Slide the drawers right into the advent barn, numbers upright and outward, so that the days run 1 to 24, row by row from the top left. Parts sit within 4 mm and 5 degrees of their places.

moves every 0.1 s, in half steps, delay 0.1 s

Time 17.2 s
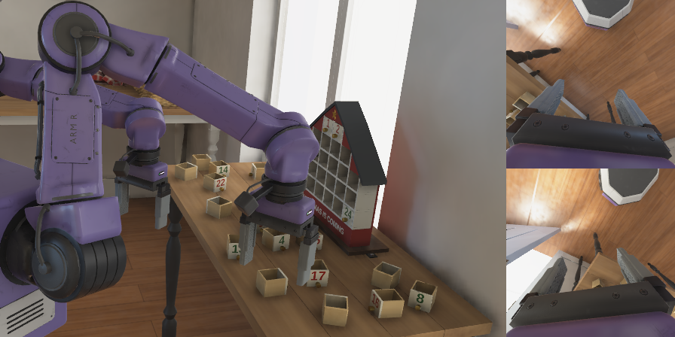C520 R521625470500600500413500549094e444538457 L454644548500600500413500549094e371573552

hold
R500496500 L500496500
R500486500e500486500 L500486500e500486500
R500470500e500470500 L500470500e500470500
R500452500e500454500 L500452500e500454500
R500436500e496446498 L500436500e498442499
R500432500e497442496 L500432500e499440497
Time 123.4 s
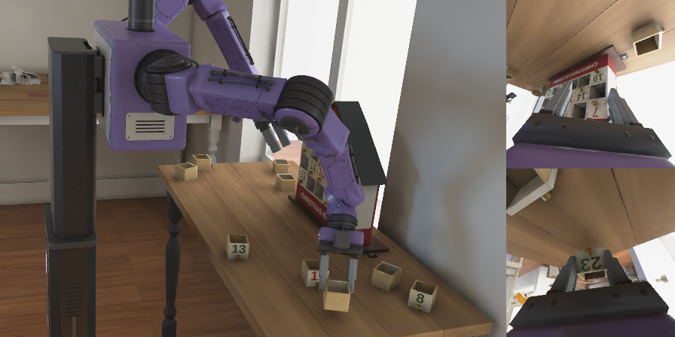C520 R561671542496582443600500493049e530568524 L534643696552582474546500589066e456531722

R494474569497454501500 L500550592502550501500
R495488576499448502500 L506552590502552501500
R495494580500446500500 L508552590502552501500
R495498580500446500500 L512554587500552500500
R495498580500446500500 L515556586500550500500
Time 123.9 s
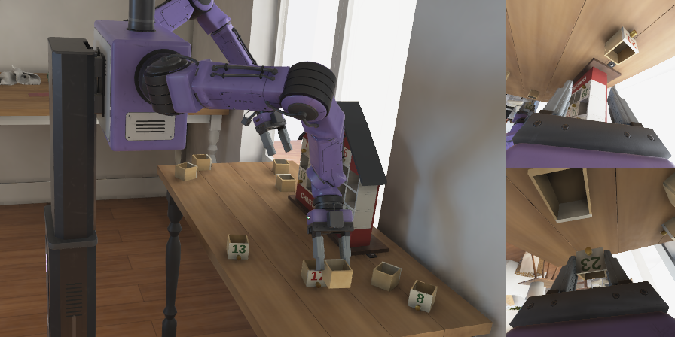C520 R560666555514582444597500525049e532563529 L535653714539582458573500568066e459542728

R495498580500446500500 L517562585500550500500
R494496582500446500500 L521568582502550501500
R494496582502446501500 L521572578503548499500
R491496583502446501500e509494540 L517562560501538498500
R492498581502446501500e508496538 L511546539501524498500
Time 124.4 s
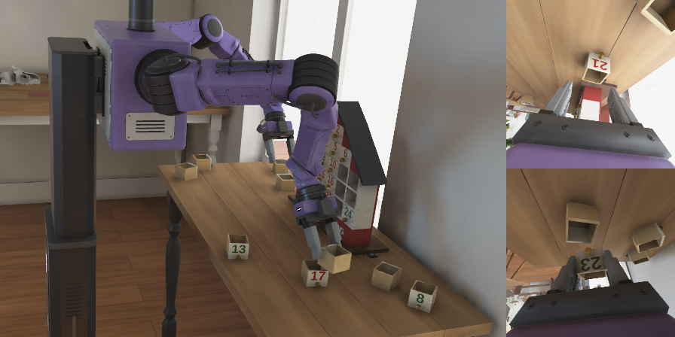C520 R559666571534582453581500558049e535560539 L539665730522582447592500539066e467565729

R491498583500446500500 L505526521501512498500
R491496583500446500500
R490496585500446500500
R490496585500446500500 L502500501
R490496585500446500500
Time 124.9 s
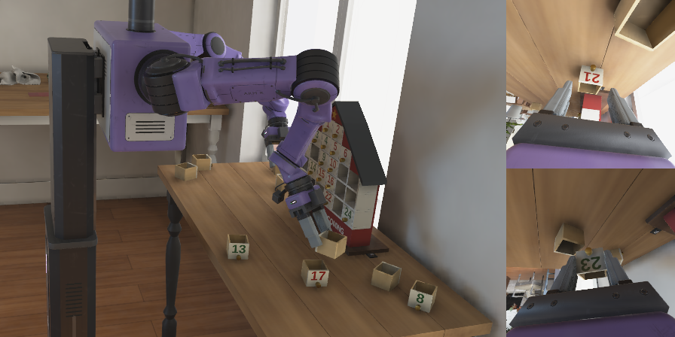C520 R558665587548582468555500583049e536559547 L540670733519582446595499532066e471577726

R490496585500444500500
R488496586500446500500
R488498586502446501500
R488498586502446501500e501500530
R488498586502446501500e500500527
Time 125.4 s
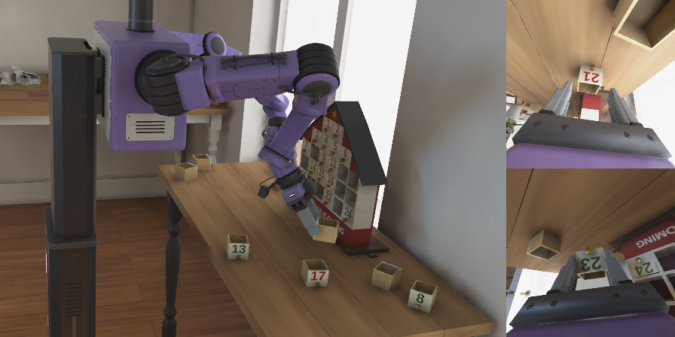C520 R556665604556582488521500598049e537557556 L540670733519582446595499532066e471577726

R488496586500446500500e500500527
R487496588500446500500e499500529
R489496588500444500500
R491496588500446500500
R507496582502452501500
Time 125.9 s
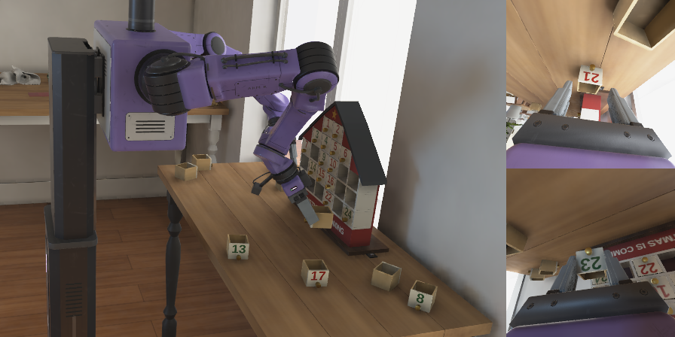C520 R554664621557582508484501599049e537557561 L540670733519582446595499532066e471577726

R522496572502462501500
R532498552502476501500
R530498533
R520500517
R510500507501498498500
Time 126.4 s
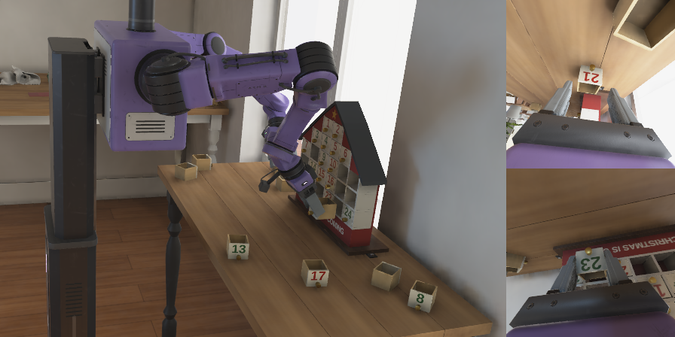C520 R558664633553582520464500593049e537558565 L540670733519582446595499532066e471577726

hold
hold
hold
hold
R506498501
R514498503
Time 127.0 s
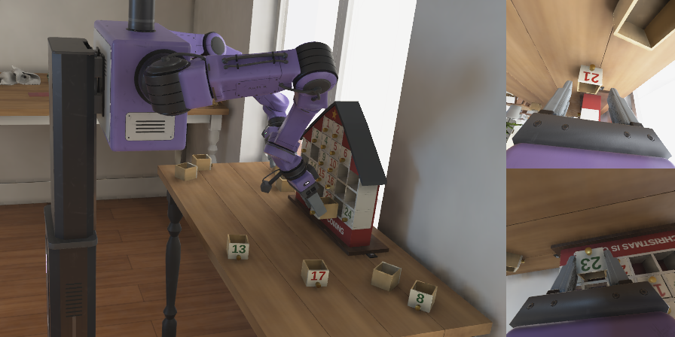C520 R558664634554582521464500593049e537558565 L540670733519582446595499532066e471577726

R523498507
R529498510
R523498507
hold
hold
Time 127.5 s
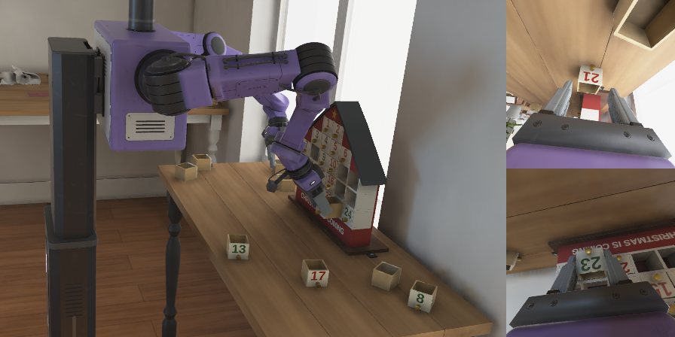C520 R563664635554582521464500593049e537558565 L540670733519582446595499532066e471577726

R502500501
hold
hold
R513500505
R524500510
R532498512e501508503
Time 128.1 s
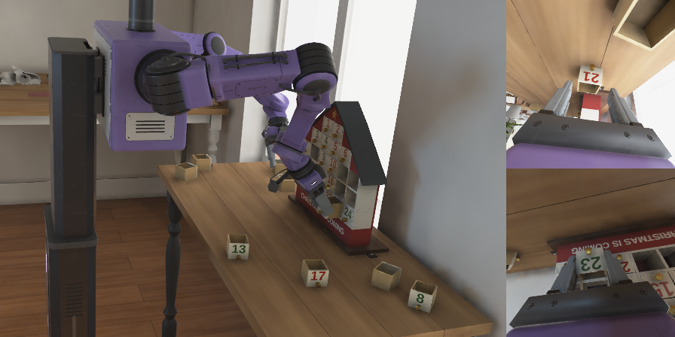C520 R564664635554582521464500593049e537558565 L540670733519582446595499532066e471577726

R532498512e501508503
R525498508e501508503
R517500506500500500514e501506503
Re501506503
hold
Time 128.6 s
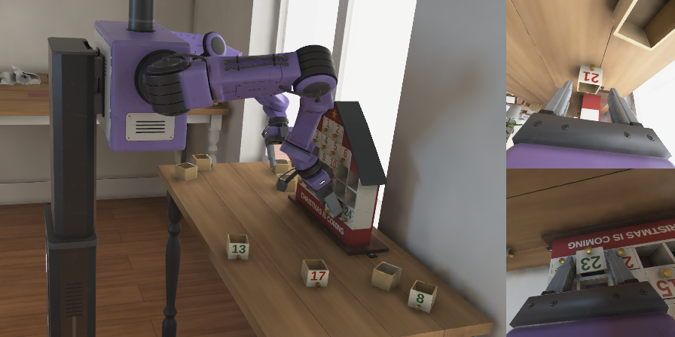C520 R569664637554582521464500593063e537560566 L540670734519582446595499532066e471577726

hold
R495500497
R471500487
R446500482
R436500501
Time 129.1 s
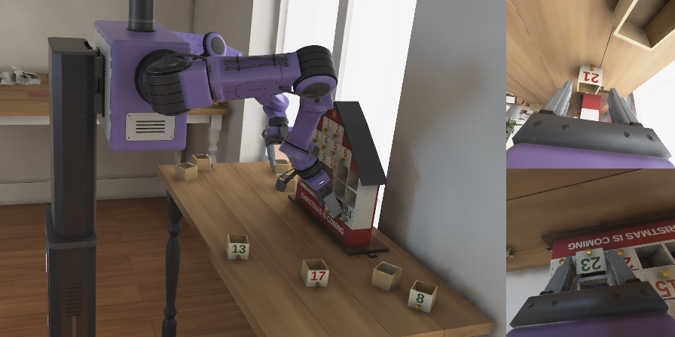C520 R567664637554582521464500593063e537560566 L540670734519582446595499532066e471577726

R450500528
R489498544
R528500541
R549500532
R545500521
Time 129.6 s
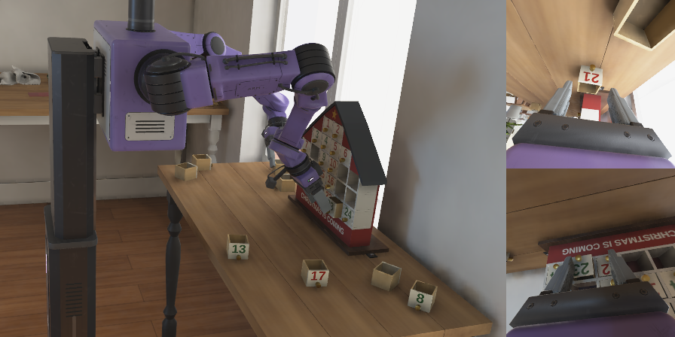C520 R563664642554582520464500593063e536559570 L540670734519582446595499532066e471577726

R530498511
R515498505
hold
hold
hold
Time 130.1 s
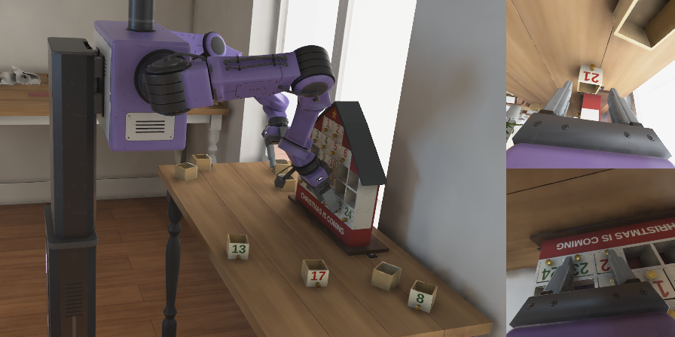C520 R568664644554582521464500593063e536561572 L540670733519582446595499532066e471577726

hold
R484500492500500500503e501500494 L501530489499502502500
R467500485500498500500e502496487 L503556481499504502500
R450506475500494500500e503494481 L503570477499506502500
R446512466500488500500e504496475 L503562481
R448522451500476500500e506498458 L503542486
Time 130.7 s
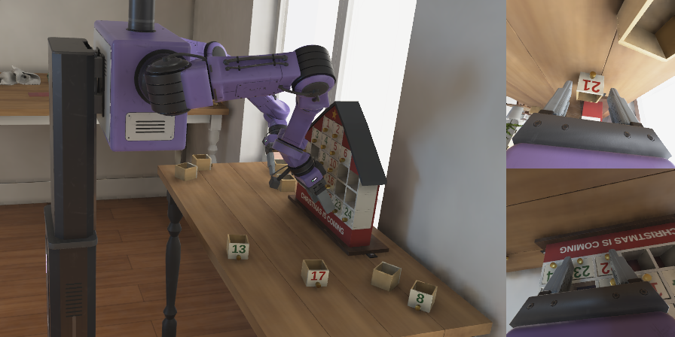C520 R563664641553582522463500593066e536560570 L540677731517582445595500530066e473584724

R449528441500462500500e507500438 L501524494500500500460
R449530432499454502500e506504427 L502510496500500500460
R444530429499450502500e504504417 L501504498500500500460
R439524431499448502500e500506417
R434518431500448500500 L500496500
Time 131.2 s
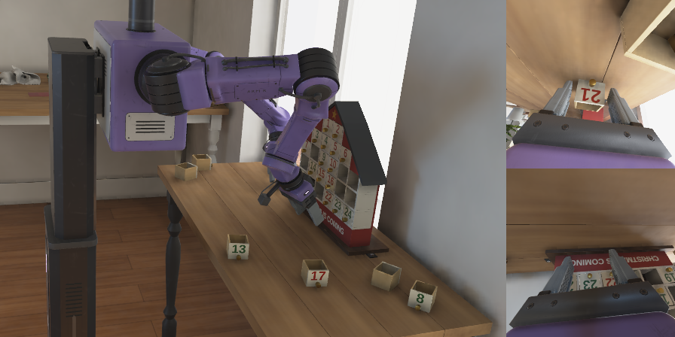C520 R553669629546582534440500580066e537560559 L541682730517582445596500529066e473591721

R432510432500448500500 L500478500
R429506432500448500500 L500454500500498500460
R426502433500450500500 L497426496500494500490
R424500434500448500500 L491408487500490500490
R421496435499450502500e473490417 L483410467500478500490e471356535
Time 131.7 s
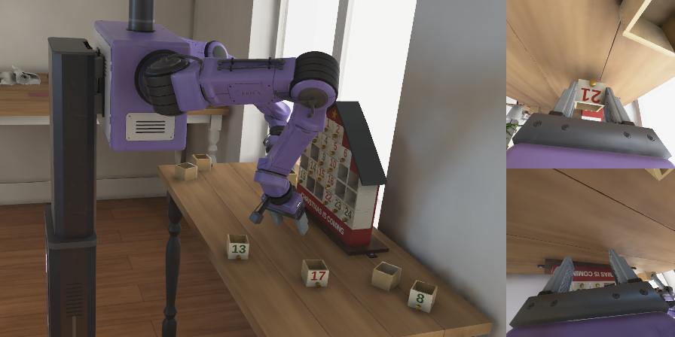C520 R540671616532582548416501554066e536560542 L541675730518582445595500531049e473583723

R420494437499448502500e469488419 L474426446500466500500
R420490437499448502500e466486426 L467444432500456500500
R419488439500448500500e465480433 L464456426499452502500
R419488439500450500500 L464462421499450502500
R418490440500450500500 L465466419499450502500
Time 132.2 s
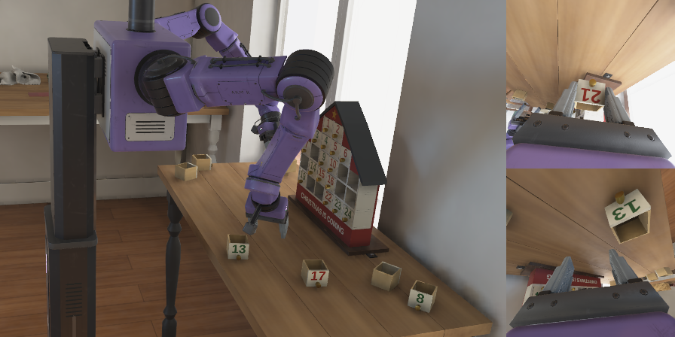C520 R524670604513582555402501522066e530557526 L536661719531582452585500553049e465557729

R421494440499450502500 L467468418499450502500
R425500444499452502500 L470470418500450500500
R439506456499462502500 L475474418500450500500
R459508470499474502500 L478478415500450500500
R479506485 L483482415497450501500
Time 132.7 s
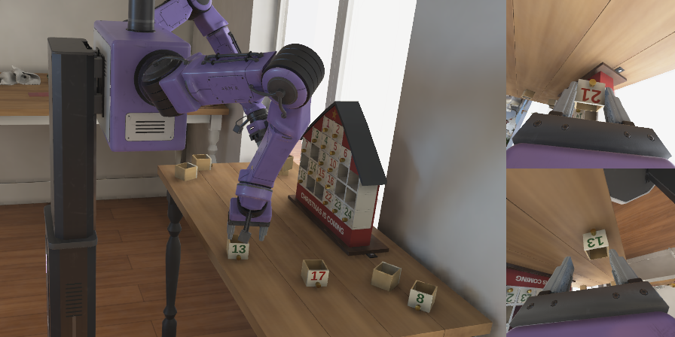C520 R510669593495582557400501491066e523554517 L531655703545582465561500579049e457543729

L487484415497450501500
R499502497500498500500 L492490415500450500500
L495494412500450500500
L502498411500450500500e534542499
L509504412500450500500e555546485
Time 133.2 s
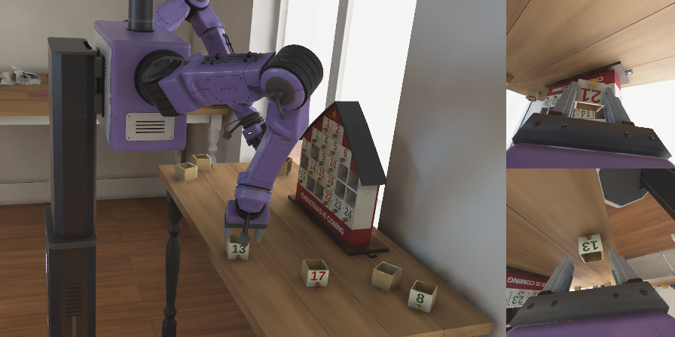C520 R508670592492582556401500487066e523554516 L529653686554582482531500595049e456543730

R500500500 L518510417500450500500
L523518420500450500500
L531524422500448500500
L535530423500448500500
L543534428499450497500
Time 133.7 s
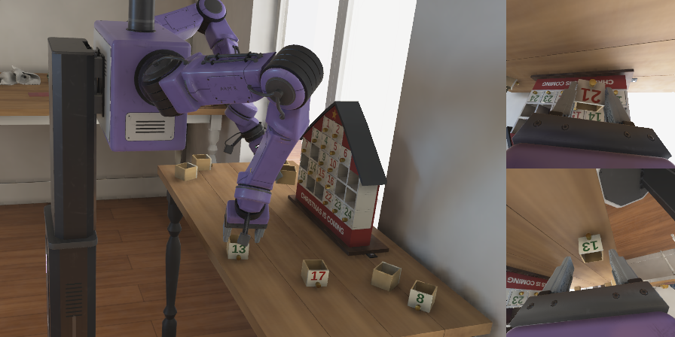C520 R508670592492582556401500487066e523554516 L533656670557582501498500600049e470551723

L551538436499452497500
L560534452498456499500e564556423
L567530469500464500500
L558520487500476500500
L546510499
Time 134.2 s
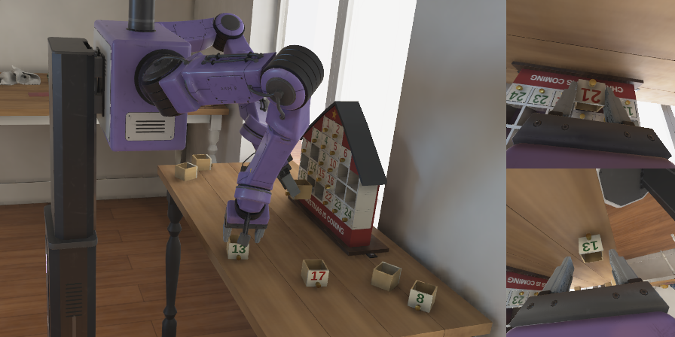C520 R508670591492582556401500487066e523554516 L544663660554582518468500595049e485561707

hold
hold
hold
L502500501
hold
hold
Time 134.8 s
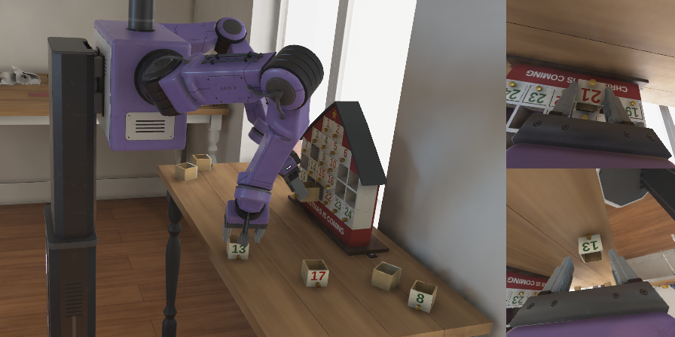C520 R508670592492582556401500487066e523554516 L548664660554582520465500593049e487564704

L507500504
L514500507501500498500
L524500510
L528500512
L522500509
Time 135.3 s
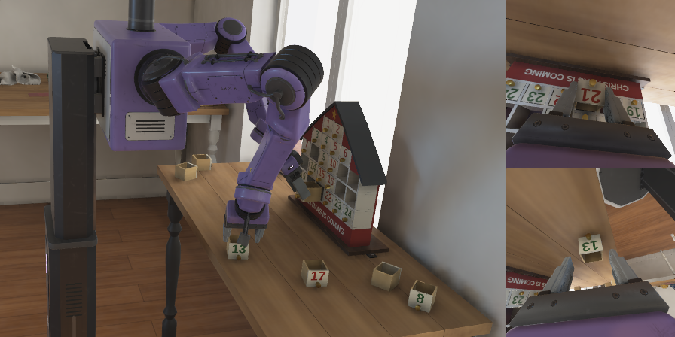C520 R508670592492582556401500487066e523554516 L550664661554582520465500594049e487564704

hold
L505500503
hold
hold
hold
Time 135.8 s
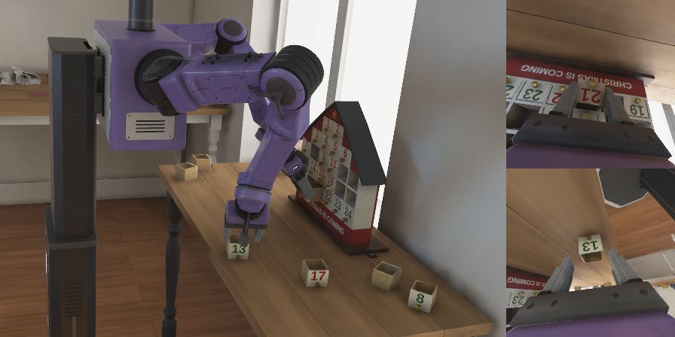C520 R508670591492582556401500487066e523554516 L553664662554582520465500594049e487565704

L512500504
L525500508
L532500512
L532500512
L522500509
L517498506500500500514
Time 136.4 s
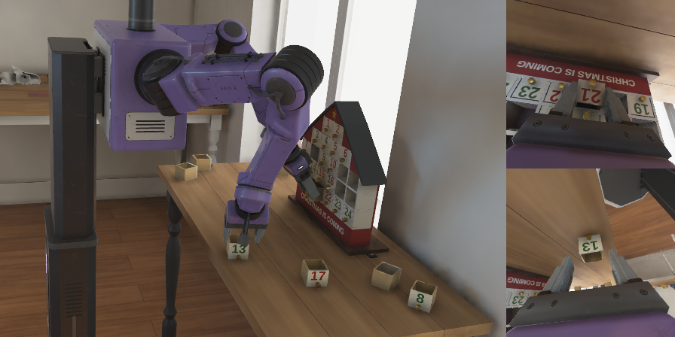C520 R508670591492582556401500487066e523554516 L557664664554582520465500593049e488565703

hold
hold
hold
L494500499
L470500489
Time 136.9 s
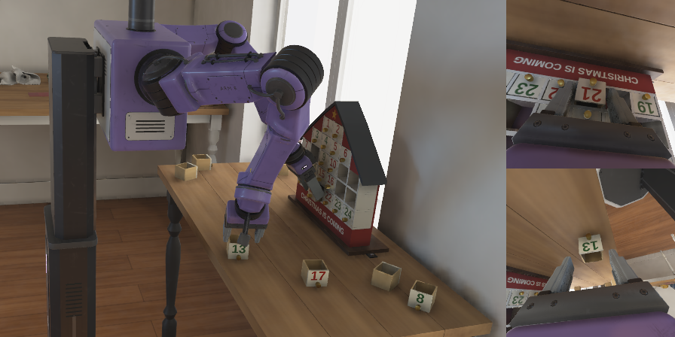C520 R508670591492582556401500487066e523554516 L559664664554582520465500593063e488566703

L446500477
L455500457e505496487
L481500445e513506471
L522500462e514518473
L548500489
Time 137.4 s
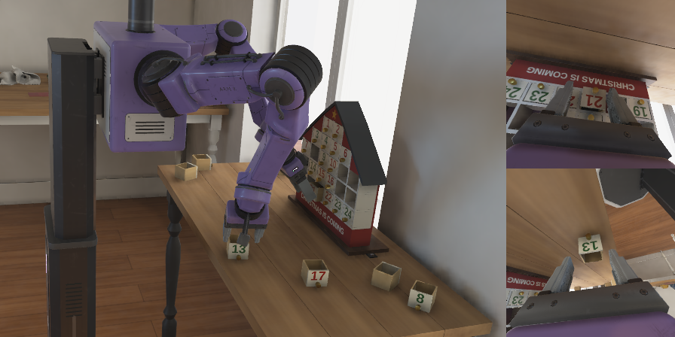C520 R508670592493582556401500487066e523554516 L553664658554582520465500594063e488565702

L555500510
L548500516
L530500511
hold
hold
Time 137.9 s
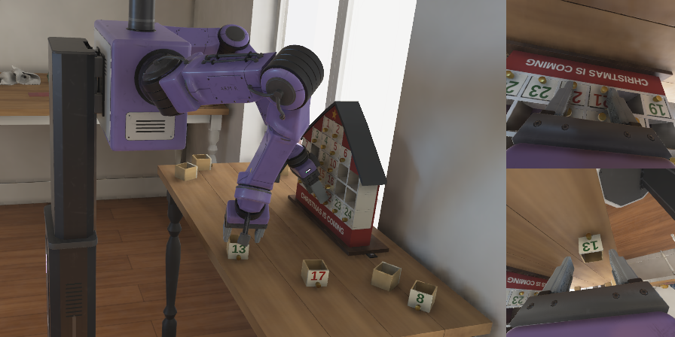C520 R508670592492582556401500487066e523554516 L562664659554582521464500593063e490568699

L504498502
hold
hold
R498530513500502500500 L484500496500500500503
R496556521502504501500 L467502490
R496570525 L452504489500506500500
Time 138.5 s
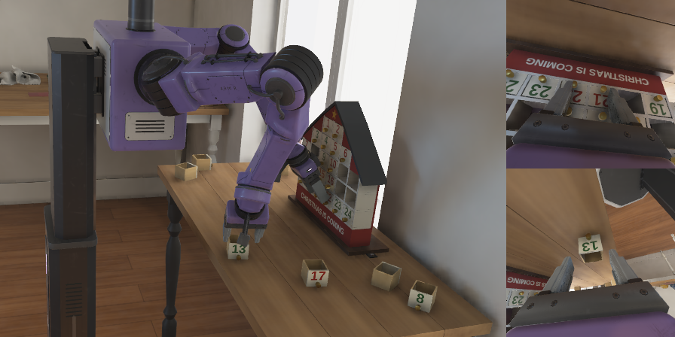C520 R508670592493582556401500487066e523555516 L562664659554582521464500593066e490568699

R497562519 L447506498500512500500
R498540513501502498500 L450510519500526500500
R499522506501502498460 L454512542500538500500
R498508504501500498460 L458516557500546500500
R499502502500500500460 L458516561500550500500
